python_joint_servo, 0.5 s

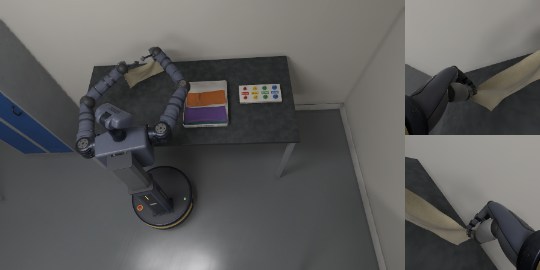R joints 92 33 -81 61 75 -54 16, 763 -215 213, 16 5 -99, 95 25 16, 0, tips 13 33 124, 18 44 123, 6 45 62, -10 43 56, -22 42 51. L joints 88 4 -75 67 37 -90 72, 694 -4 211, 15 5 -99, -95 -26 -16, 0, tips 15 -48 124, 15 -63 125, 6 -45 63, -10 -43 56, -22 -42 51. Torso joints 679. Base. Camera -742 -450 1734, 47 0 -88, -18 -98 -9
right.servo_j([1.598, 0.581, -1.415, 1.068, 1.315, -0.941, 0.273])
right.gripper.move(0.000)
right.move_thumb(0.013, 0.033, 0.124)
right.move_index(0.018, 0.044, 0.123)
right.move_middle(0.006, 0.045, 0.062)
right.move_ring(-0.010, 0.043, 0.056)
right.move_little(-0.022, 0.042, 0.051)
left.servo_j([1.531, 0.076, -1.307, 1.178, 0.648, -1.577, 1.254])
left.gripper.move(0.000)
left.move_thumb(0.015, -0.048, 0.124)
left.move_index(0.015, -0.063, 0.125)
left.move_middle(0.006, -0.045, 0.063)
left.move_ring(-0.010, -0.043, 0.056)
left.move_little(-0.022, -0.042, 0.051)
torso.move(0.679)
base.move(0.000, 0.000, 0.000)

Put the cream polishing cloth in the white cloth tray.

right.servo_j([1.591, 0.595, -1.350, 0.870, 1.523, -0.940, -0.119])
right.move_thumb(0.017, 0.051, 0.118)
right.move_index(0.020, 0.031, 0.117)
left.servo_j([1.634, -0.117, -1.444, 0.974, 0.742, -1.579, 1.394])
left.move_thumb(0.017, -0.062, 0.118)
left.move_index(0.017, -0.047, 0.120)
left.move_little(-0.021, -0.041, 0.051)
torso.move(0.676)
